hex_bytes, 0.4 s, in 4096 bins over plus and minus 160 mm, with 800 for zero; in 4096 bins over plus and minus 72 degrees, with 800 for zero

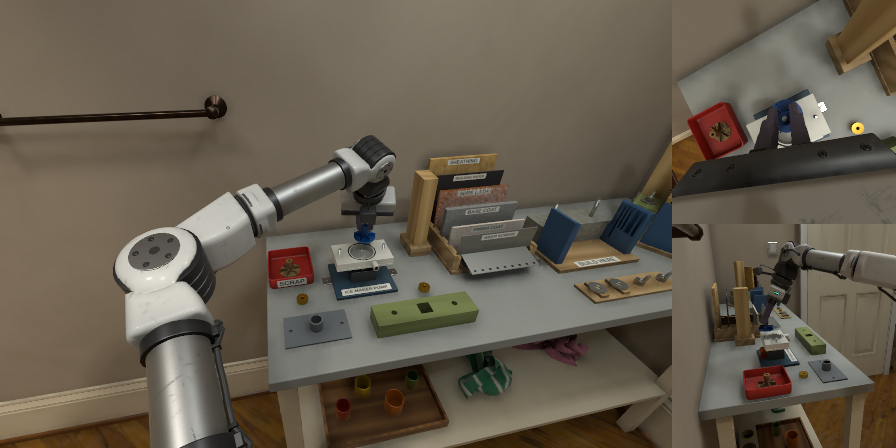R 69 397 622, 3 90 44, 100 -1 -4, 16. Camera 1339, 0 54 84, 100 0 0

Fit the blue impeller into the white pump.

7247D17CE7EB803831FEF
